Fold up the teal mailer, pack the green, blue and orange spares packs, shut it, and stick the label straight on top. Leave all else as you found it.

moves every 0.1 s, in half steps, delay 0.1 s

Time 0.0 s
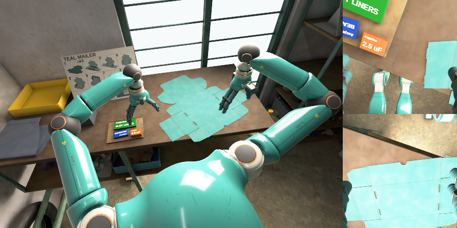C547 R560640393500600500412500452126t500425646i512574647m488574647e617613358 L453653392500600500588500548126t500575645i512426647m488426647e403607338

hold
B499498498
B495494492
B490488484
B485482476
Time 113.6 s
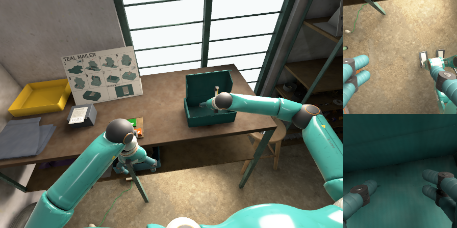C547 R538673423491575565600508504060t500461645i512538646m488538646e614629359 L458649322500600507600500495089t500554646i512447647m488448647e418613258

R555430447478486487500 Lt500511500m500487499
R566440448477490490500 Lt500506499
R576456448478496494500 Lt500503499i500499500m500499500
R585470447478498497500 Lt500502499
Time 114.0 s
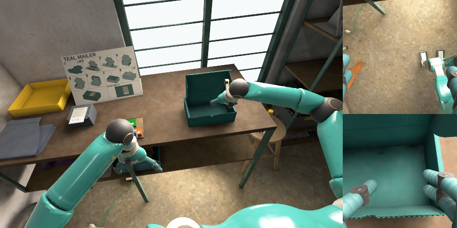C547 R550659410493585552599500512060t500461645i512538646m488538646e624619356 L458650322500600507600500495126t500573646i512426647m488426647e418613258

R591478445478500497500
R593484444479500496500
R591488442479498496500
R589492436482496496500
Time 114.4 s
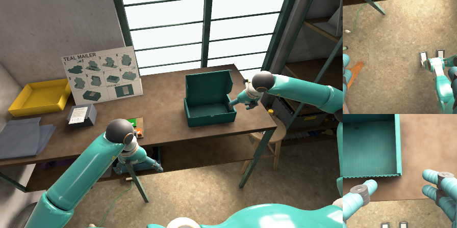C547 R569653398495592539599500513060t500461645i512538646m488538646e641617350 L458650322500600507600500495126t500575646i512426647m488426647e418613258

R587496433485494496500
R585498430486494498500
R585498430488494497500e576492438
R585498430486492495500
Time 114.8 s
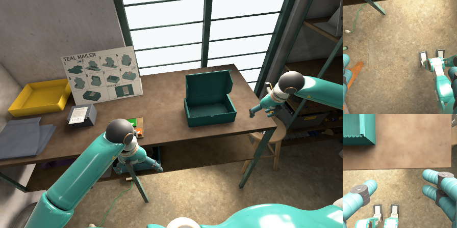C547 R588652383495596528599500517060t500461645i512538646m488538646e658616340 L458650322501600507600500495126t500575645i512426647m488426647e418613258

R583498428485492496500
R583498428486494498500
R585500430488494497500
R583498428488492497500
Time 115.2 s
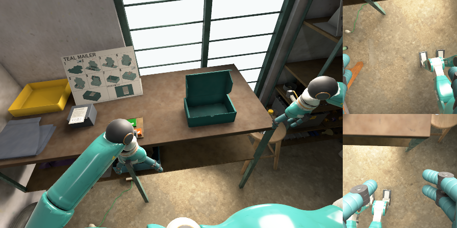C547 R606652367496598520598499522060t500461645i512538646m488538646e673615324 L458650322500600507600500495126t500575645i512426647m488426647e418614258

R582498429488492497500
R582498429488492497500
R583498431488494497500
R561500447490496497500
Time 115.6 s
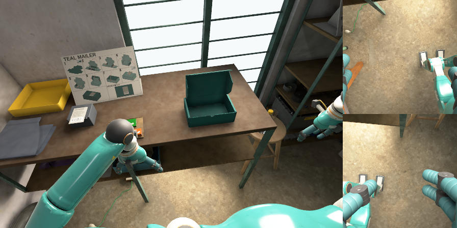C547 R626651349497599510596500529060t500461645i512538646m488538646e686615296 L458650322501600507600500495126t500575645i512426647m488426647e418614258

R525500476494498499500
R503500498
R500500503
hold
